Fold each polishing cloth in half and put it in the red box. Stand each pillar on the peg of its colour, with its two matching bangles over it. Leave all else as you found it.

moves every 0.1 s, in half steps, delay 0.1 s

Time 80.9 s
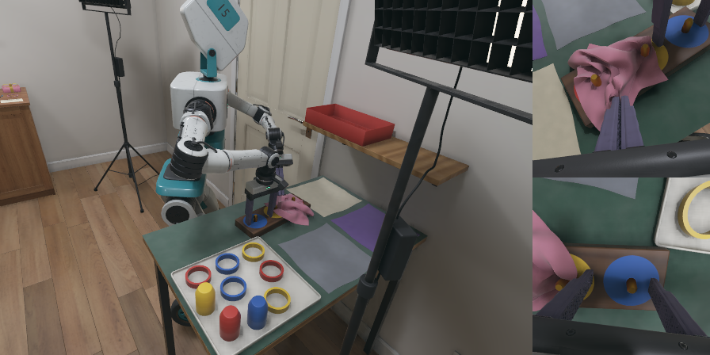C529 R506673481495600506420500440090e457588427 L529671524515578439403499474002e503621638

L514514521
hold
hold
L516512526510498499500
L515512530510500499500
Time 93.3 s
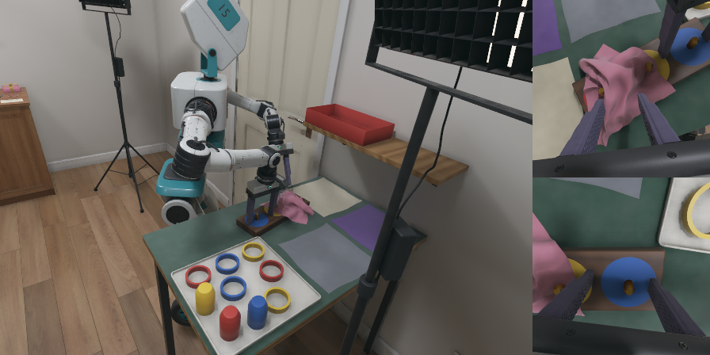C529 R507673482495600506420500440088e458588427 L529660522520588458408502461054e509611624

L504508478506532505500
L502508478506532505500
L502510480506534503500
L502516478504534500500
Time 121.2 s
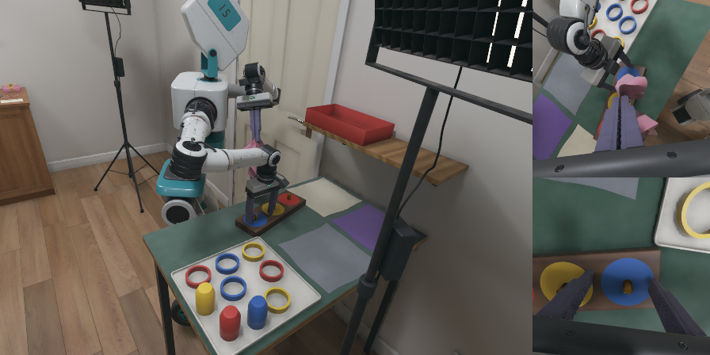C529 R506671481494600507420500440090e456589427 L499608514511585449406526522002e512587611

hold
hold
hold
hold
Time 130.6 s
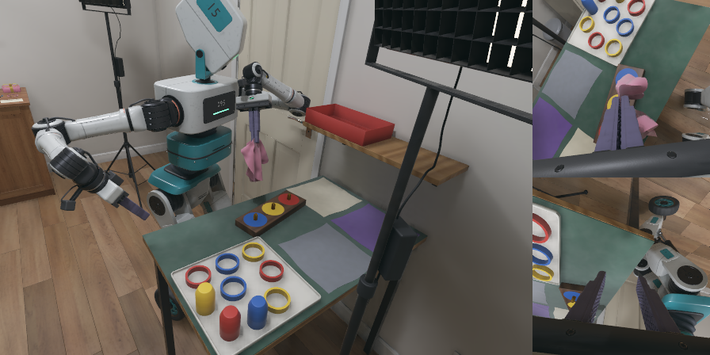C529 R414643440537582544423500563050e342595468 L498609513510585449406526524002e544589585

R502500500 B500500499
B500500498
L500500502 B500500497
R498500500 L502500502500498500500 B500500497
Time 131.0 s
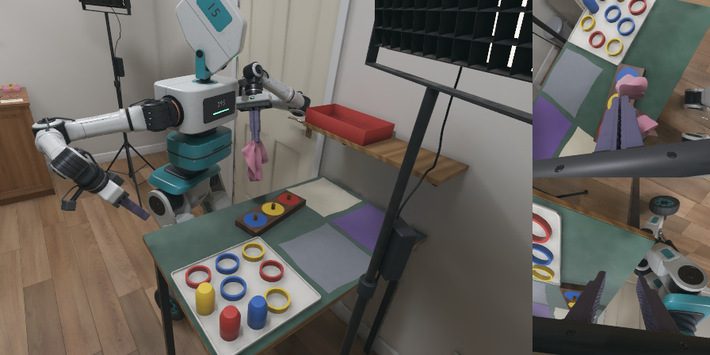C529 R415643440537582544423500564050e342595468 L498609513511585449406526523002e544589585

L502500502 B500500497
R498500500 L502500502 B500500496
R498500500 L502500504500498500500 B500500495
R496500502 L504500504 B500500495
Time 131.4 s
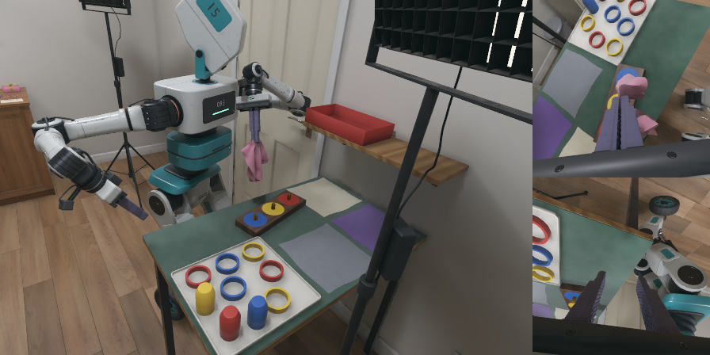C529 R413643440537582544424500564050e341595469 L498609513511585449406526524002e544589584

L504500504 B500500495
R498500500 L504500504500498500500 B500500494
L504500504 B500500493
R498500500 L504500504500498500500 B500500493
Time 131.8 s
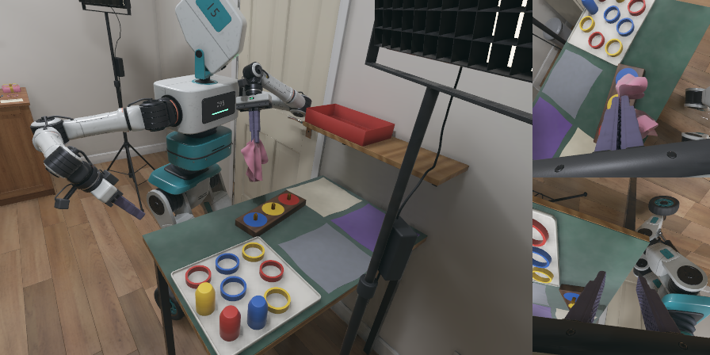C529 R410643440538582543425500566050e339595471 L498609513510585449406526524002e545589582

L503500506500496500500 B500500493
L503500506 B500500493
R498500500 L505500507500498500500 B500500492
R498500500500502500500 L505500507500498502500 B500500492
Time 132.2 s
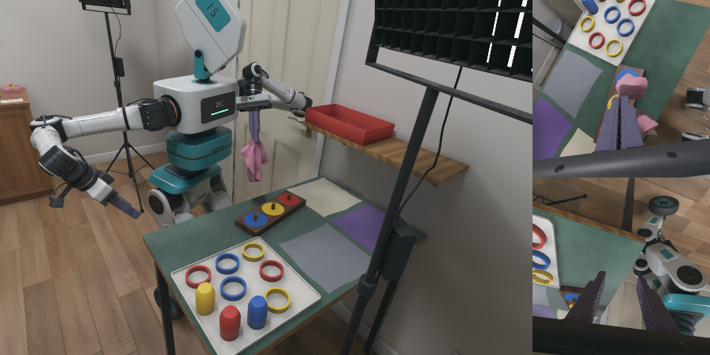C529 R407643441539582542426500568050e337595473 L498609512510585449407526524002e546589581

L505500507500496500500 B500500492
L505500509500496500500 B500500492
R498502500 L505500509 B500500491
L505500509500496500500 B500500491
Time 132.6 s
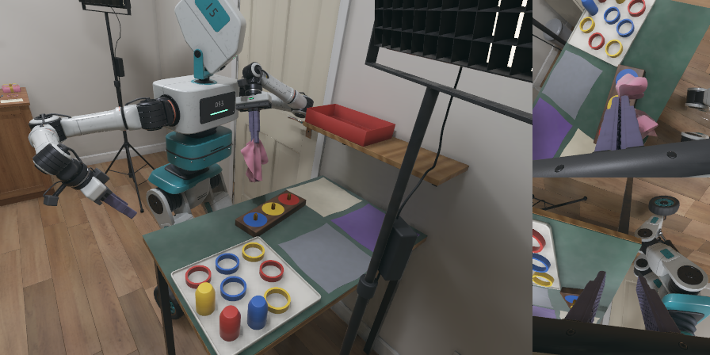C529 R404643442540582541429500570050e334595476 L498609512510585449406526524002e547589580

L505500507 B500500491
L505500507500496500500 B500500491
L507500509 B500500491
L507500509500496500500 B500500491
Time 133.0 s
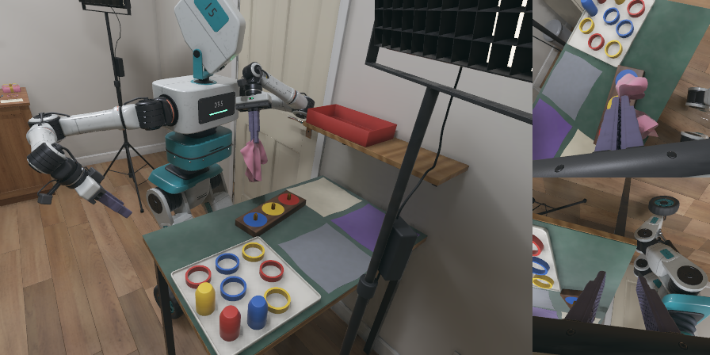C529 R400643442541582540430500572050e332595478 L498609512510585448406526524002e548589578

L505500509 B500500491
R502500500 L505500507500496500500 B500500492
L508502505 B500500492
L508502505502498500500 B500500491
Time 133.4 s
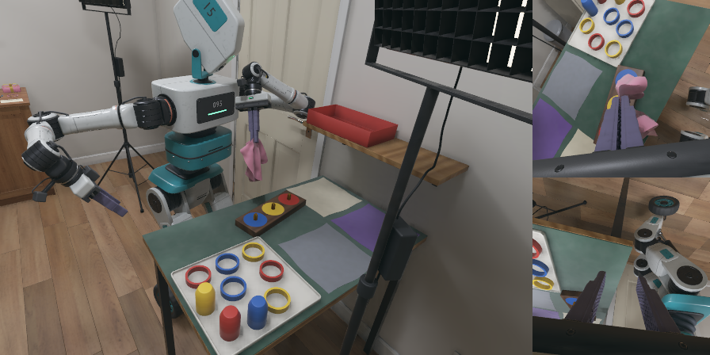C529 R397643444543582539432501574050e330595482 L497608512511585448407526524002e549589576

L508504505502498502500 B500500491
L508504503502496502500 B501500492
L508504503 B501500492
L508504501500498500500 B500500492
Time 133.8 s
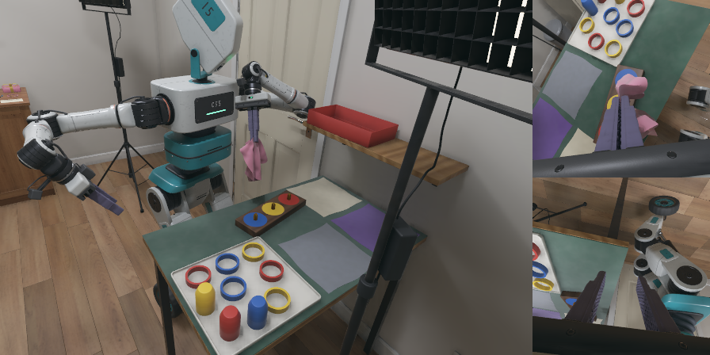C529 R394643445544582537434501575050e328595484 L497608513511585449406526524002e550589575

L510506501500498502500 B500500493
R509502493 L510508499502498502500 B500500494
R511502493 L510508499 B501500494
R511500493502498502500 L510506499502498502500 B501500494
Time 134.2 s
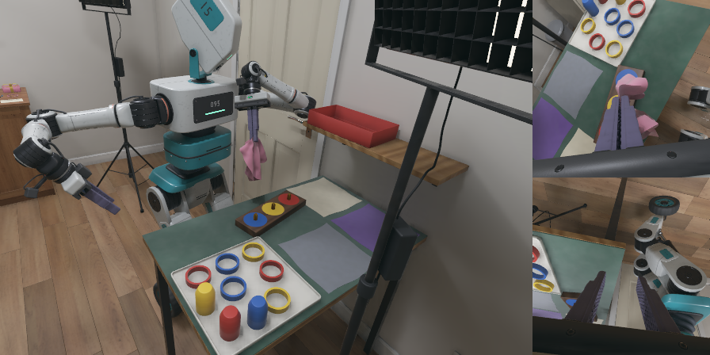C529 R391643445545582536436501576050e327595486 L497608513511585448407527524002e550588574

R511502493 L510508497 B500500495
R511504493 L511508491502502502500 B500500502
R513504493
L511508495
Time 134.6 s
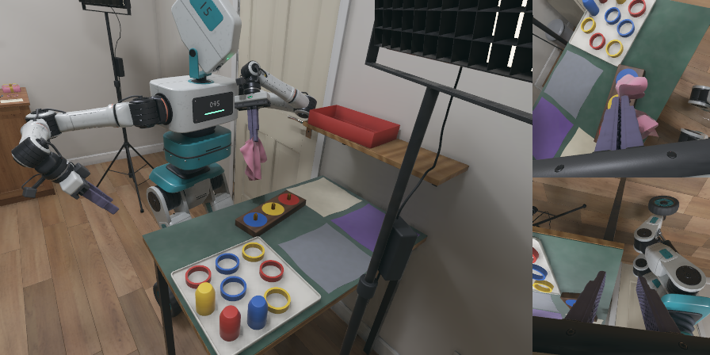C529 R391644445545582537435501576050e327595485 L497607513512585448407527524002e551588574

R508496499 L508508499
R506496499500502502500
R508498499
R508500499 L508508497
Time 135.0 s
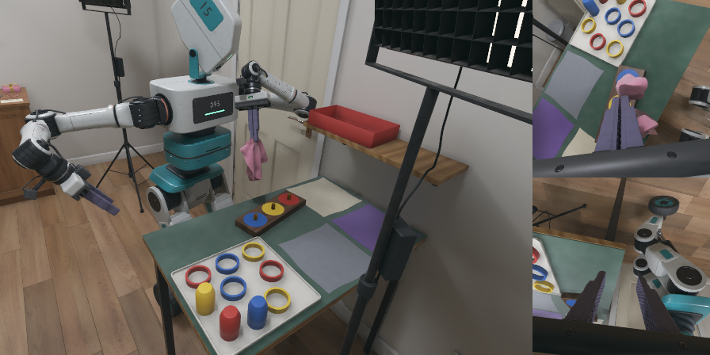C529 R391644445545582537436501577050e326595485 L497607513511585448407527524002e551588574

hold
hold
hold
L510504497500500502500
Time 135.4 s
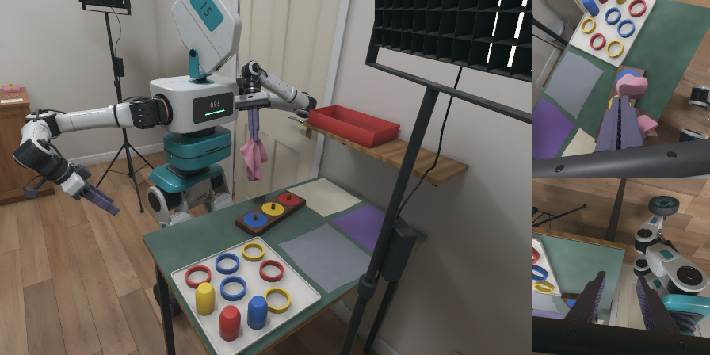C529 R391644445545582537436501577050e326595486 L497607513511585448407527524002e551588574

hold
hold
hold
hold
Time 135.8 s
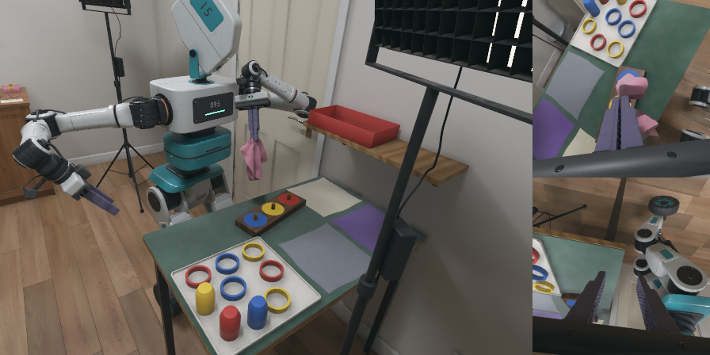C529 R391644445545582537436501577050e326595486 L497607513512585448407527524002e551588574

L510504497e500490504
Le503488508
Le505482514
hold
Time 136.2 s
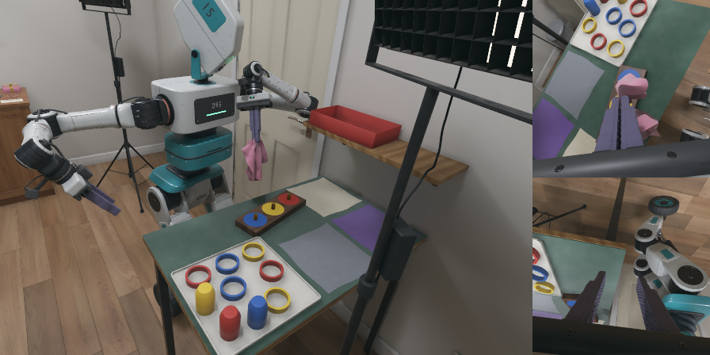C529 R392643445544582537436500577050e326595486 L499608512511585448407526524002e551586575

hold
hold
R500502500
hold
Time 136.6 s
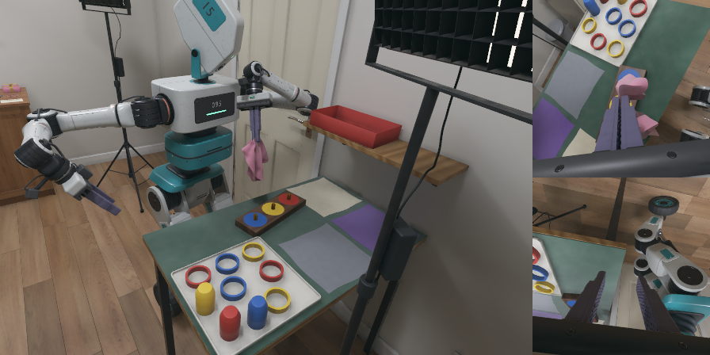C529 R392643445544582537436500577050e326594486 L499607512511585448407526524002e551585576

R500502500 L500500500
hold
hold
hold
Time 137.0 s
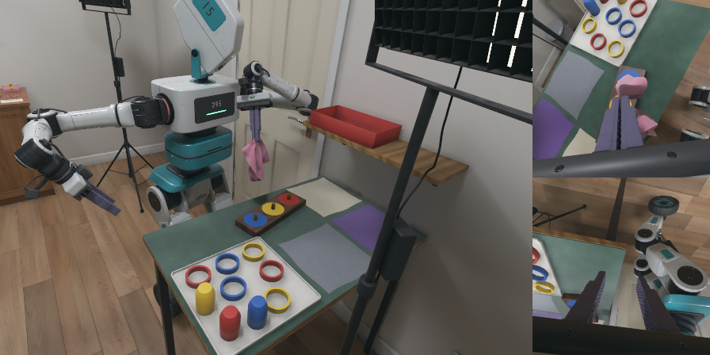C529 R392644445544582537436500577050e326594486 L499607512511585448407526524002e551585576

hold
hold
hold
hold
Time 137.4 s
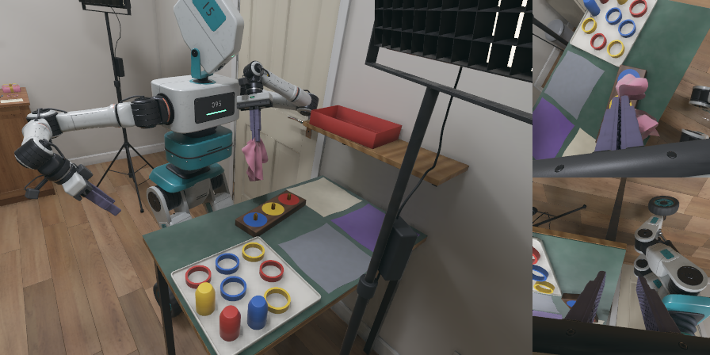C529 R392644445544582537436500577050e326594486 L499607512511585448407526524002e551585576

B500500509
B500500525
R502500500 B500500542
L502500502 B500500554
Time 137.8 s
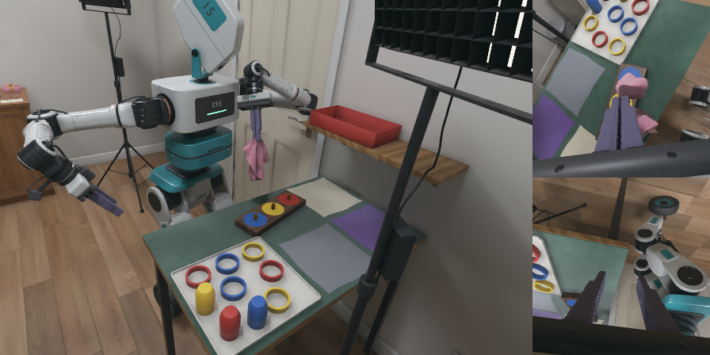C529 R396644444543582538433500575050e329594482 L500607514513585449406526521002e551585580

R502500500 B500500560
B500500560
B500500552
B500500539
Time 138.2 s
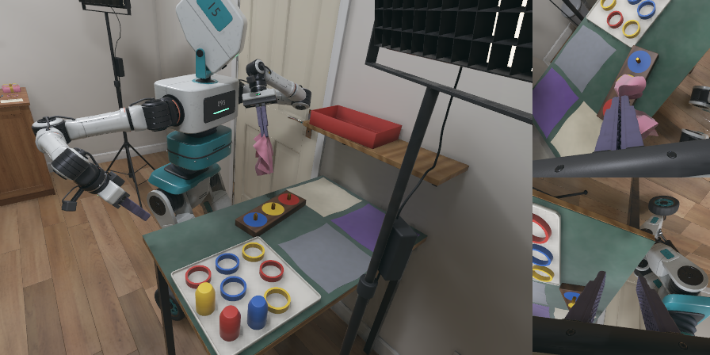C529 R418644440535582545421500562050e345594466 L508607528521585451404526504002e546585601

B500500521
hold
R498502500 L498500498
hold
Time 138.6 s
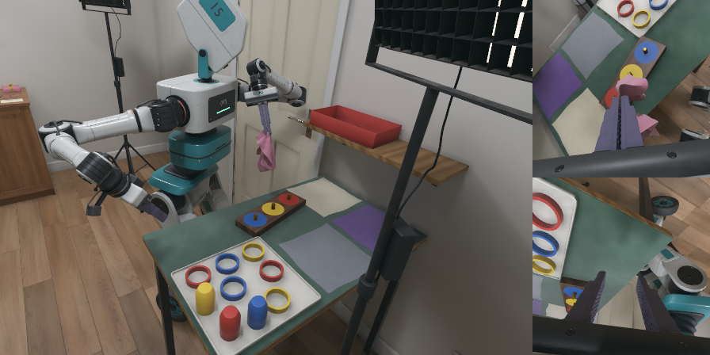C529 R427644439532582548417500556050e352594460 L510607534525585453404526497002e543585610

R498500500
hold
hold
hold
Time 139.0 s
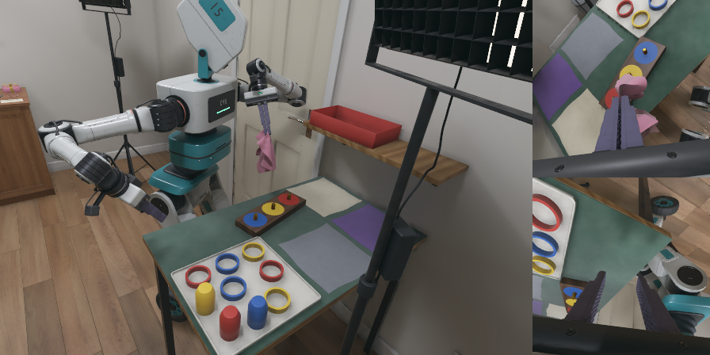C529 R426644439532582548417500556050e352594460 L510607533525585453404526497002e543585609

L500500500
hold
hold
hold
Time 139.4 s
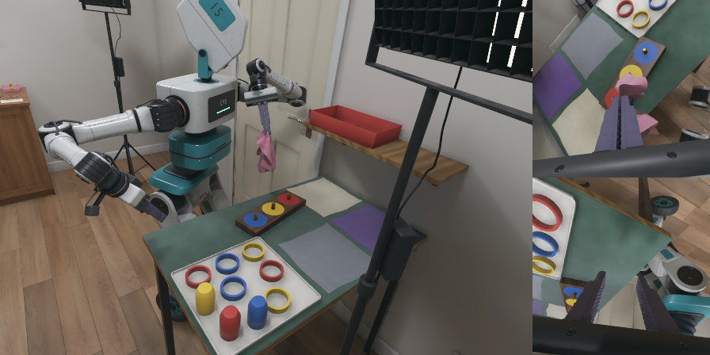C529 R426644439532582548417500556050e352594460 L510607533525585453404526497002e543585609

hold
hold
hold
hold
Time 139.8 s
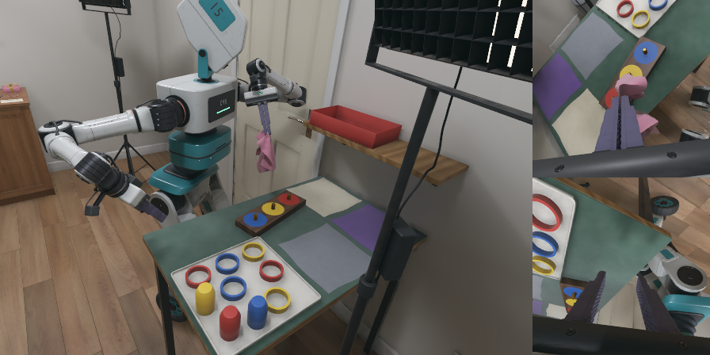C529 R426644439532582548417500556050e352594460 L510607533525585453404526497002e543585609

hold
B498500502
B492500511
B482500526
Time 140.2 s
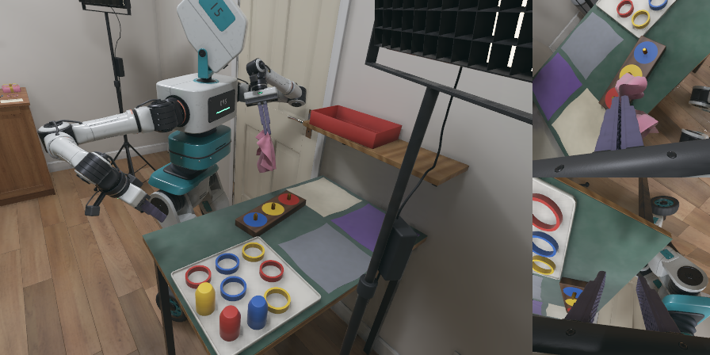C529 R427644439532582548417500555050e352594460 L510607534525585453404526496002e542585610

R500498502 B471499541
R500498502 L498498504 B463498553
B456497562
B452497568
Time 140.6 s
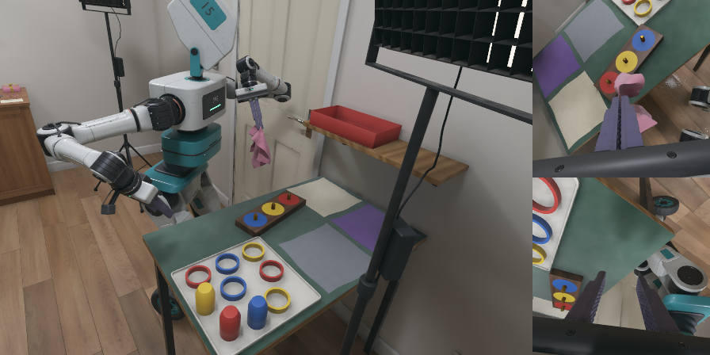C529 R431644445525582552410500544050e354594456 L500607550531585457405526484002e526585626

R500500500 B451497571
B452497569
B455497564
B460498556
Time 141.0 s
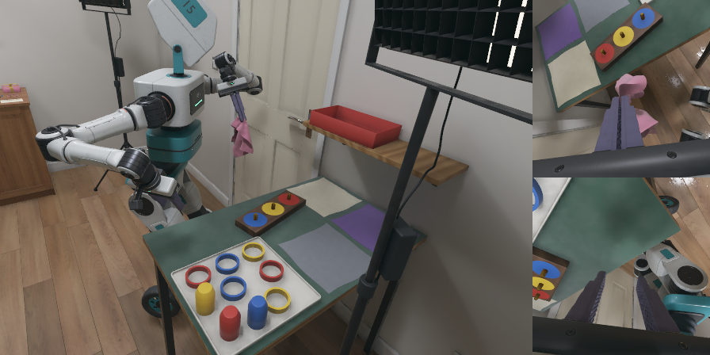C529 R435644454513582556403500524050e358594449 L481607572539585464411526464002e490585652

B468499546
B478499533
B489499517
R500502498 B498500502
